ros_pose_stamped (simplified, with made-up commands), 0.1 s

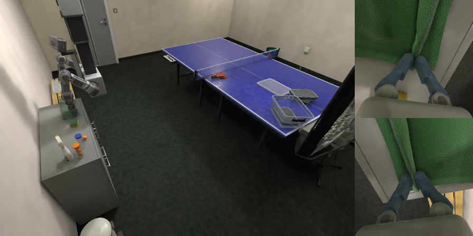R 273 -124 26, 0 17 -98, 100 -1 0, 4. L 274 155 26, 0 -18 -98, -100 1 0, 4. Base. Camera 123 1931 1227, -39 -65 -65, -86 51 1
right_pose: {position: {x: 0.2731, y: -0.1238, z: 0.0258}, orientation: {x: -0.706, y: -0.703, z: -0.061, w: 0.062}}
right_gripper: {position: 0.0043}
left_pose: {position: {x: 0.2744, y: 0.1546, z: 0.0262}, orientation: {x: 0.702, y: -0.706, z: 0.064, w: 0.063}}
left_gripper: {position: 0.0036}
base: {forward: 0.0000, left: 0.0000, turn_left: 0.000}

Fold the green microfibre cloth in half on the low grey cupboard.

right_pose: {position: {x: 0.2769, y: -0.1214, z: 0.0258}, orientation: {x: -0.694, y: -0.715, z: -0.060, w: 0.063}}
right_gripper: {position: 0.0364}
left_pose: {position: {x: 0.2691, y: 0.1577, z: 0.0262}, orientation: {x: 0.714, y: -0.694, z: 0.065, w: 0.062}}
left_gripper: {position: 0.0356}
base: {forward: -0.0001, left: -0.0002, turn_left: 0.000}
